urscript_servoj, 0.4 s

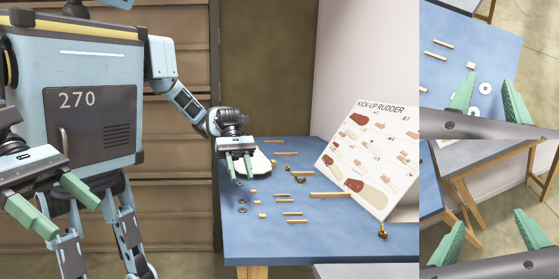R joints 71 70 -82 134 -158 46 62, 452 -219 165, 74 35 -57, 43 -90 1, 70. L joints 16 44 -19 123 -132 56 -2, 443 213 91, 59 -48 -64, -63 -77 0, 37. Torso joints 506. Base. Camera 823 -333 348, -65 72 -23, 74 67 -2
servoj([1.2414, 1.2133, -1.4325, 2.3326, -2.7531, 0.8008, 1.0754]) # right
rq_move(94) # right
servoj([0.2812, 0.7762, -0.3339, 2.1548, -2.3082, 0.9844, -0.0413]) # left
rq_move(169) # left
set_torso([0.506])
set_base([0.000, 0.000, 0.0000])

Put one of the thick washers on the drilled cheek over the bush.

servoj([1.2416, 1.2135, -1.4323, 2.3335, -2.7534, 0.8014, 1.0756]) # right
servoj([0.2763, 0.6802, -0.4137, 1.9933, -2.3697, 0.8643, -0.1309]) # left
set_base([0.000, 0.000, 0.0001])
